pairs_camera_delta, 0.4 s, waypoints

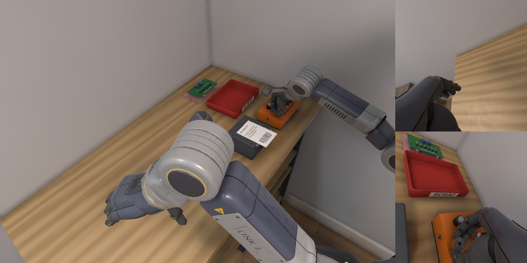R 298 -72 916, 9 71 70, -9 -70 71, 17, tips 16 32 124, 24 64 125, 7 63 125, -10 40 62, -21 40 56. L -86 149 455, 9 70 71, 96 14 -26, 96, tips 15 12 123, 21 -106 124, 4 -106 125, -13 -107 122, -28 -104 102. Base. Camera 697, -9 -70 -71

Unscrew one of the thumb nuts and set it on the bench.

R: position x=+0 y=-1 z=+0 rotation rx=-3.7 ry=-30.1 rz=-29.9 grip=-15 thumb thumb_x=+1 thumb_y=+15 thumb_z=-5 index index_x=-1 index_y=-9 index_z=-3 middle middle_x=+0 middle_y=-6 middle_z=-2 ring ring_x=+0 ring_y=+1 ring_z=-4 little little_x=+0 little_y=+0 little_z=-2 | L: position x=-1 y=+0 z=+0 | base forward=+0 left=+0 turn_left=+0.0
